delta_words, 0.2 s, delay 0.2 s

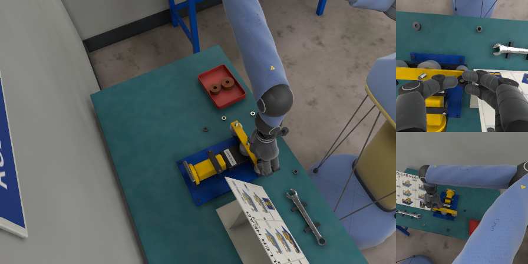R 132 1057 494, 0 100 0, 41 0 -91, 11, tips 0 -20 159, 15 9 159, -15 17 161. Base. Camera 1182, -7 86 51, 100 8 0

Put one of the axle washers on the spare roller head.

R down 15 tipaway 0 close 11t500504498i500499500m500495497 B500500500
